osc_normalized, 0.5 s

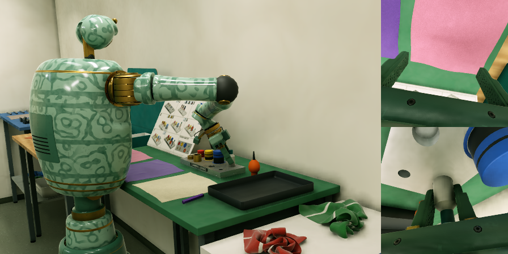R 458 -325 900, 28 -39 -88, 81 59 0, 30. L 351 232 1015, 2 0 -100, 22 97 0, 110. Base. Camera -801 -1448 1336, 67 72 -17, 72 -69 -5

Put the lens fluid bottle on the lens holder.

[0.001, 0.000, -0.018, 0.000, 0.000, 0.000, 0.55, 0.000, 0.000, 0.000, 0.000, 0.000, 0.000, -1.00, 0.000, 0.000, 0.000]
